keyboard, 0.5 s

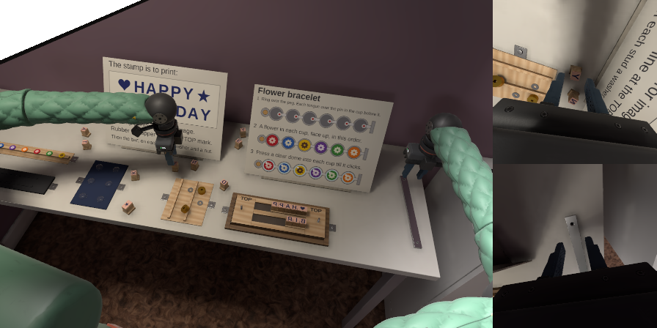R 562 858 668, 0 100 0, 99 0 -12, 36. L -219 855 721, 0 100 0, 4 0 100, 36. Camera 1724, 2 78 63, 100 -3 0

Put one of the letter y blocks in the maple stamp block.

R> w1 L> f21 w1
